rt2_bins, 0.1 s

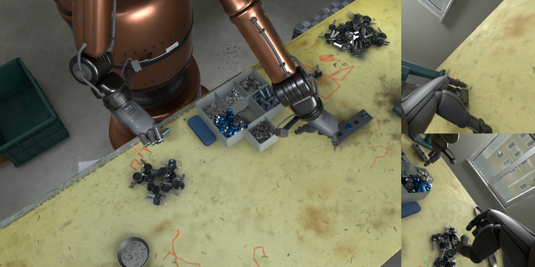R 482 -123 136, 14 5 -99, 95 27 15, 5, tips 14 27 91, 15 52 92, 5 37 62, -9 34 56. L 633 254 38, -13 3 -99, -74 -67 7, 61, tips 13 11 103, 13 -89 104, 5 -36 62, -9 -34 55. Camera 918 -171 913, -44 17 -88, 46 89 -6

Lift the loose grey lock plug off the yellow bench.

0 128 128 128 128 128 128 238 128 128 128 128 128 128 128 128 128 128 128 128 128 129 125 128 128 128 61 128 128 128 128 128 128 128 128 128 128 128 128
